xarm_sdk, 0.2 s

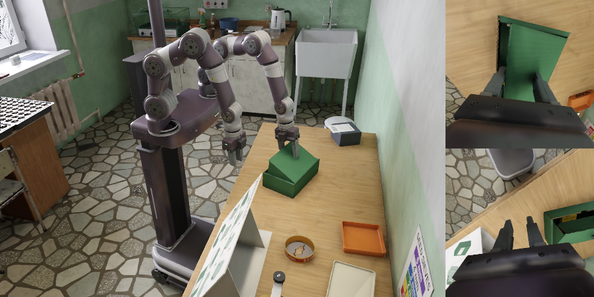R 335 -102 173, 2 8 -100, 18 98 8, 30. L 480 124 117, 17 -2 -99, 97 -17 17, 57. Base. Camera 891 -1124 947, -44 73 -52, 87 49 -5
right.set_servo_cartesian([334.8, -101.5, 173.2, 175.2, 0.1, 169.6])
right.set_gripper_position(274)
left.set_servo_cartesian([479.6, 123.8, 116.9, 170.2, -0.2, 80.3])
left.set_gripper_position(516)
base.move(0.0, 0.0, 0.0)

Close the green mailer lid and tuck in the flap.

right.set_servo_cartesian([331.9, -106.9, 171.4, 175.1, -0.4, 170.0])
left.set_servo_cartesian([469.9, 124.5, 107.1, 171.7, 0.0, 80.3])
left.set_gripper_position(679)
base.move(0.0, -0.1, 0.0)
